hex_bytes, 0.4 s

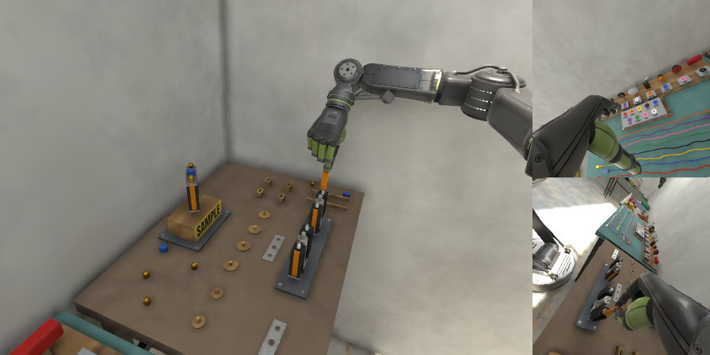R 163 365 658, -2 100 0, -49 -1 -87, 0, tips 16 38 124, 17 53 125, 6 45 63, -10 43 56, -22 42 51. L -135 164 -165, 0 100 0, 99 0 -14, 96, tips 15 12 123, 21 -106 124, 4 -106 125, -13 -107 122, -28 -104 102. Base. Camera 547, 2 52 85, 100 -3 0

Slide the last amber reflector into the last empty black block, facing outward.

8087FD880800800800FFF800800800800800800800800800800800800800800800800800800800800800000800800800800800800800800800800800800800800800800800800
